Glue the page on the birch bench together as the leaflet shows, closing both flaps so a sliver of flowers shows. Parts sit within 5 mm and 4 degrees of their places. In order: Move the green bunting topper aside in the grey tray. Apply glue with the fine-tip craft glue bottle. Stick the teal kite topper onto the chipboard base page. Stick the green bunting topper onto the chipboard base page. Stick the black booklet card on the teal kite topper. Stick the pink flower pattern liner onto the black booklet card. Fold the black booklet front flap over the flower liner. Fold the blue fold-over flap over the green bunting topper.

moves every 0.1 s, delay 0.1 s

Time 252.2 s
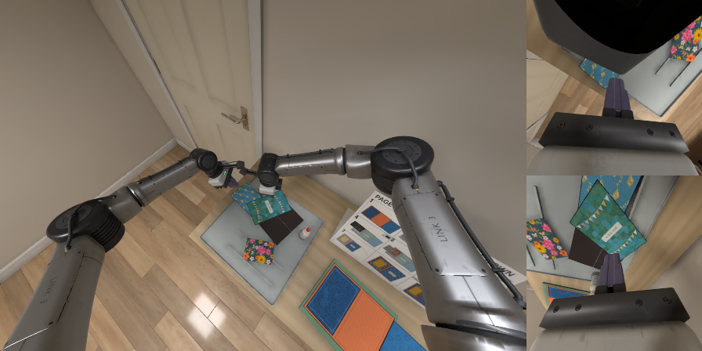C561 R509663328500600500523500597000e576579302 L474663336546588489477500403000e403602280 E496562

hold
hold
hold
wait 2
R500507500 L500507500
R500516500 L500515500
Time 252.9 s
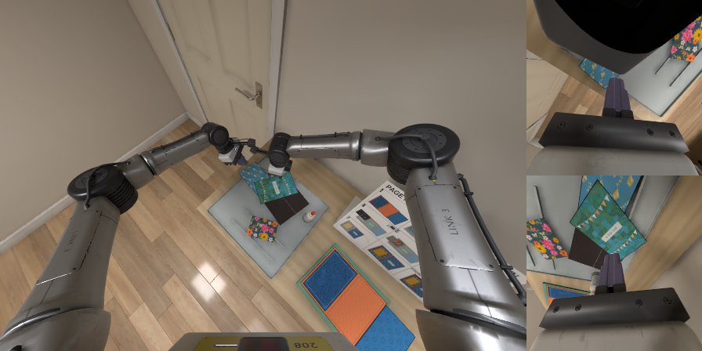C565 R514663329500600500529500596000e580578299 L480662339545588486471500404000e406601288 E500566

R501532499 L501530499
R501543500 L501541500
R501551499e486532496 L501548500
R500548500e485530495 L501546500
R500537501e488524495 L500536500
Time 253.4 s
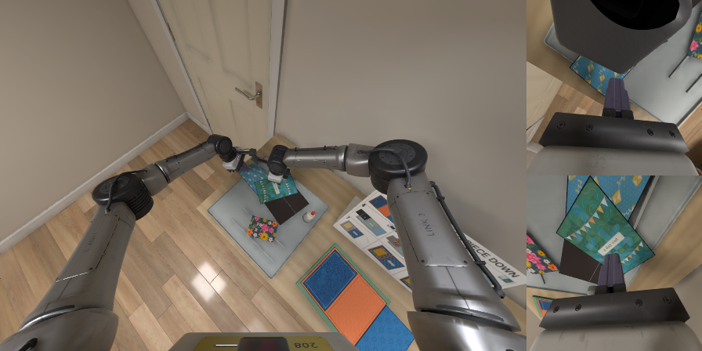C565 R515682328500600500529500596000e576589297 L481680339545588486471499404000e412609286 E500566

R500523500e492515496 L500522500
R500511500 L500510501
hold
hold
hold
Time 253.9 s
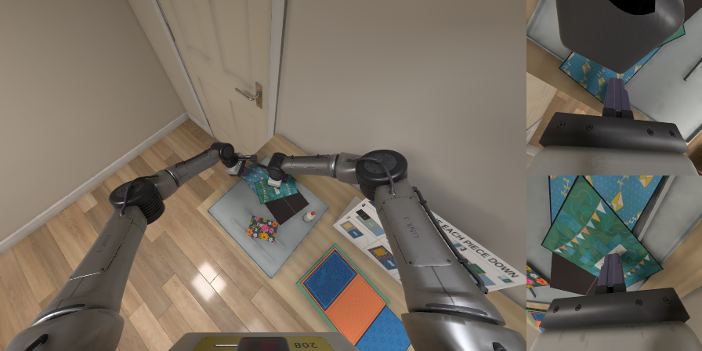C565 R515691328500600500529500596000e572597296 L481689339545588486471500404000e417615285 E500566

R501502499 L500502499
R501506498 L500506498
R501511498 L501511497
R500513498 L501513498
R500511499 L500512499
R500508500 L499509499
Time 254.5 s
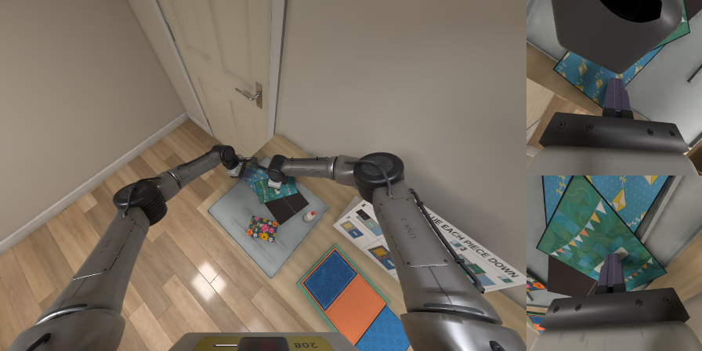C565 R515695328500600500529500596000e571600295 L481693338545588486471500404000e419617284 E500566

R500505500 L500505500
R500503500 L500503500
hold
hold
R499502500
R496502501
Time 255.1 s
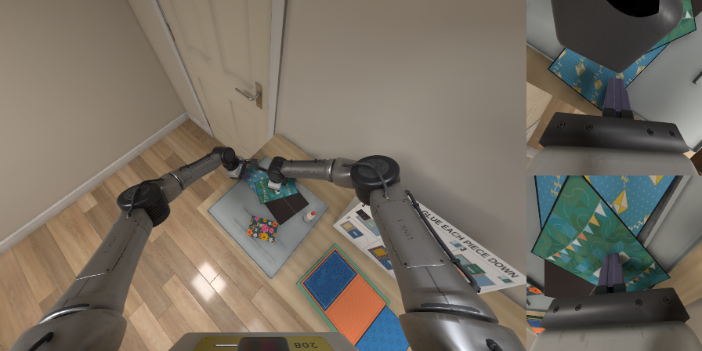C565 R515697328500600500529500596000e571601294 L481695338545588486471500404000e420618283 E500566

R491502501
R487502501
R486502501
R485502502
R484502502
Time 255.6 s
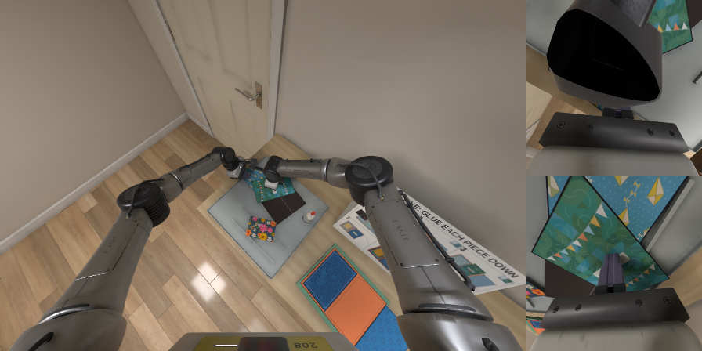C565 R511697329500600500529500596000e567602294 L481695338545588486471500404000e420618283 E500566

R484502502
R485502502
R487502502
R490502502
R493502501
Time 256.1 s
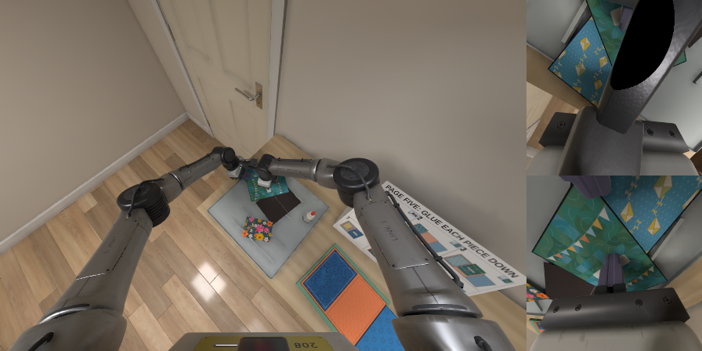C565 R504697331500600500529500596000e560604294 L481695338545588486471500404000e420618283 E500566

R496502500
L500502499
R498497499e498495503 L500498499
R499491499 L500492499
R500481500 L500481500e489488504
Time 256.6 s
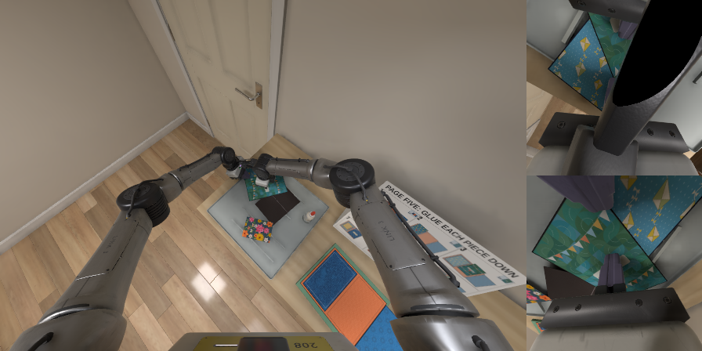C565 R502697331500600500529500596000e558604294 L481695338545588486471500404000e419618284 E500566

R501474501 L500474501e486484505
R500477501 L500477501
R500485500 L500485499
L500493499
R500498500
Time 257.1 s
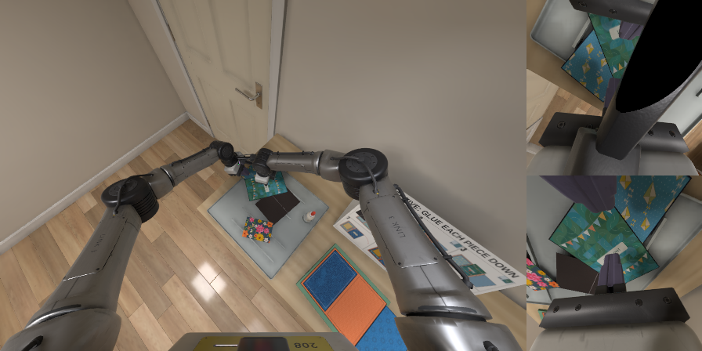C565 R502687331500600500529500596000e561597297 L481685338545588486471500404000e414612285 E500566

L500500501
R500500500
R501500500500501500500 L500500499500500500530
R504499501500504500500 L499500498500498502500
R509498502500509500500 L498500495499495505500
R517498503500518500500 L497499491499492509500
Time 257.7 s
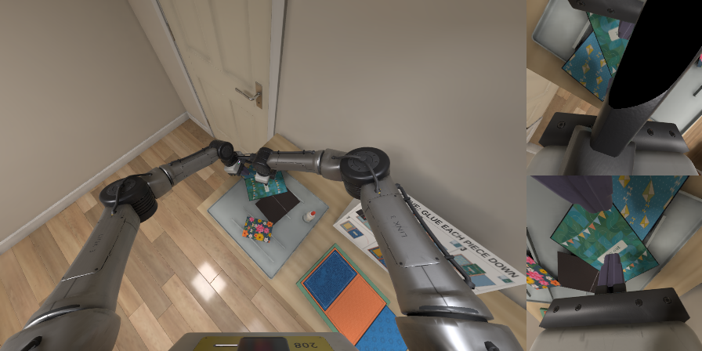C565 R502686331500600500531500595000e562596297 L481684338544589487472499404001e413612285 E500566

R524498504500525500500 L495499487499488513500
R528499505500529500500e523495499 L494501485499486515500
R530500506500531500500e522496499 L494503484499485515500
R530503506500532500500e520499498 L493506483500484515500
R530505506500532500500 L493507483501484515500
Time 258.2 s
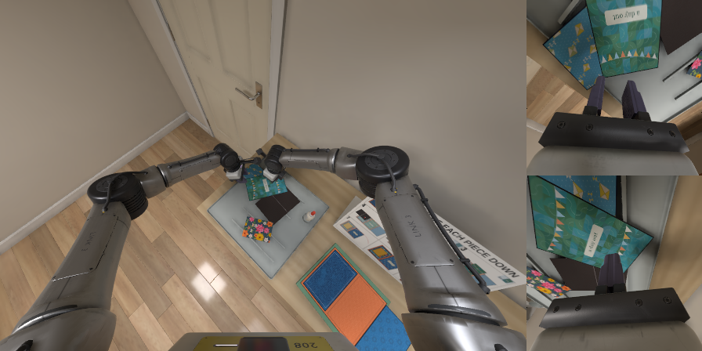C565 R514685333500600500569500573000e572594296 L478685331526596493494494400030e409607286 E500566

R529508505500531500500 L494510484501484515500
R527510505500528500500 L495511485502485514500
R520509504500521500500 L496509489502489510500
R512506502500514500500 L496506493501493506500
R505502501500507500500 L498503497500496503500
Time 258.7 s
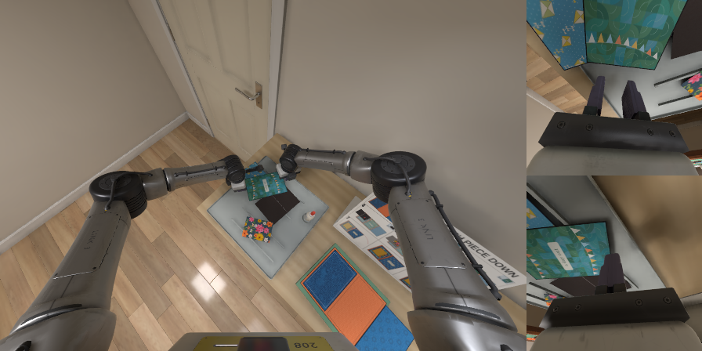C565 R528689336500600500595500530000e581597294 L475689324503600499521499402030e410607287 E500566

hold
hold
hold
R500505500 L500504500
R500510500 L500510500
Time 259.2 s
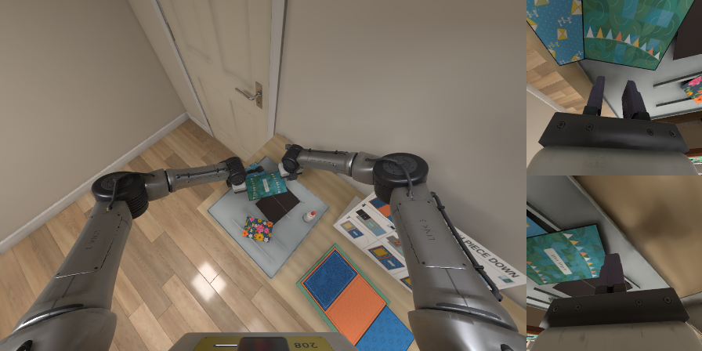C565 R530690336500600500597500524000e582597294 L475690323500600500524500403030e411607287 E500566

R500516500 L500516499e506505500
R499517500 L500518499
R499514500 L501514501
R498509499 L502509501
R496504499 L504504501
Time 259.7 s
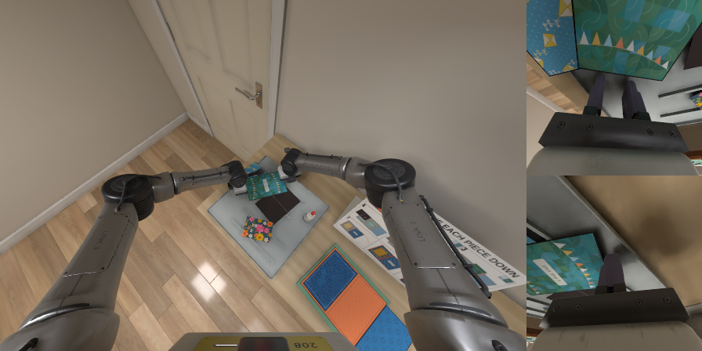C565 R529697336500600500597500524000e579602292 L475697323500600499524499403030e414610286 E500566

R495501499e495498502 L505501501
R496500499 L504500501
R497500500 L502500501
hold
L502499500
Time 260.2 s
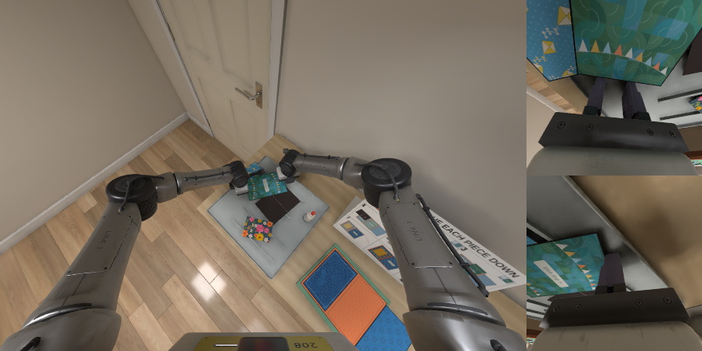C565 R528698336500600500597500524000e577602293 L476698323500600499524499403030e416611287 E500566

R498496499 L503496500
R498491499 L503491500
R498484500 L503483501
R497480500 L502479501
R497481500 L502481501
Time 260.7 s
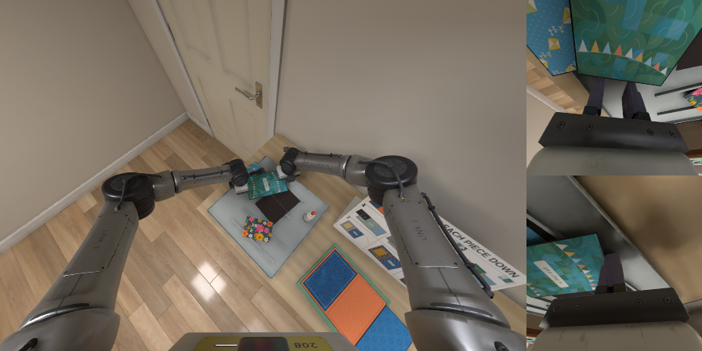C565 R528693336501600500597499524000e579600293 L476693323500600499524500403030e414609287 E500566

R497487499 L502487500
R498494499 L502493500
hold
R497499499
hold
R498498498 L502498499
R498495494 L503494495
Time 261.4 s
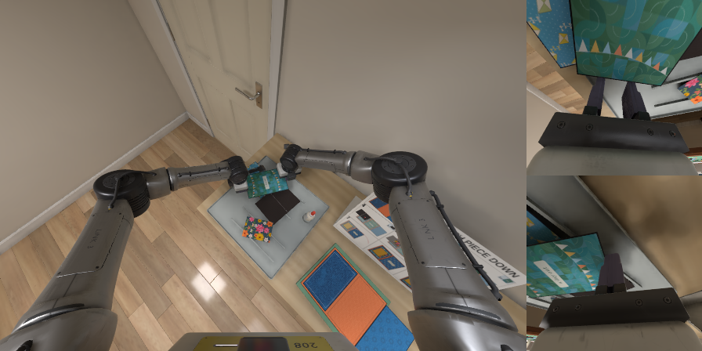C565 R528689336500600500597500524000e581597294 L476689323500600499524500403030e412607288 E500566

R498489488 L503489489
R499480477e517481501 L504480478
R500472467 L505472468
R501468459 L505468460
R501469454 L506468456e483486498
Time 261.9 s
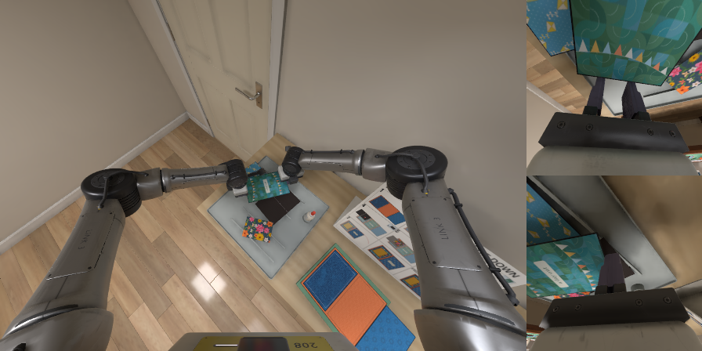C565 R529681327501600500597499524000e588590294 L477682315500600500524500403030e407603287 E500566

R501473450 L506472451
R501478448 L506478449
R501485445e517491494 L506485447
R501491444 L506491446
R502499444 L506499445
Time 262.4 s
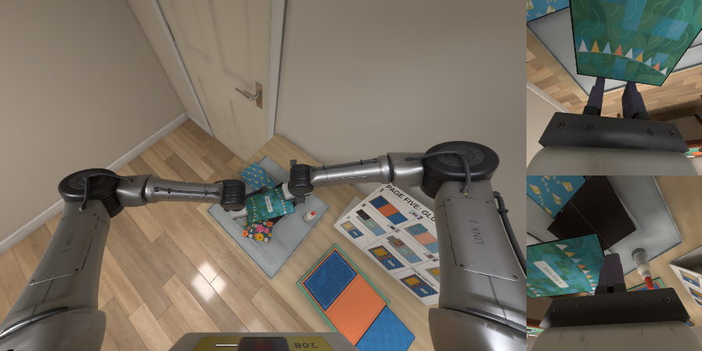C565 R530669303501600501597499524000e600582291 L478669290499600500524500403030e400601285 E500566

R502506444 L506506445
R502513444e504520493 L506513446e509523493
R501519446e500526493 L506518448
R501525450e499532491 L505524451
R501529452e496536489 L505529453
